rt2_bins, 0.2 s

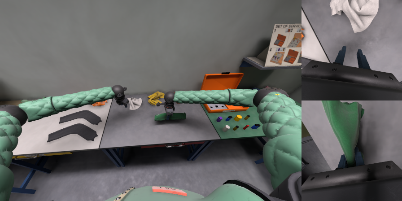R 642 -194 883, -12 0 -99, 99 0 -12, 18. L 768 173 933, 26 -1 -97, -56 -82 -14, 35. Base. Head -5 44. Camera 147 -8 1582, 71 -6 -70, -9 -100 0

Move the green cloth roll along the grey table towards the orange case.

0 122 114 129 128 134 128 233 128 128 128 128 128 128 175 128 128 128 128 128
